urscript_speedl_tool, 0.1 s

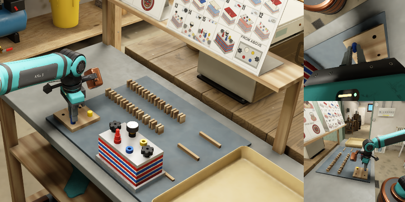R -229 1089 1475, 0 100 0, -50 0 87, 15. Base. Camera 1146, 3 56 83, 100 -5 0

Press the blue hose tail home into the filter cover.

speedl(in_tool([0.000, 0.000, 0.000, 0.00, 0.00, 0.00]), a=5)
rq_move(254)
set_base([0.000, 0.000, 0.00])
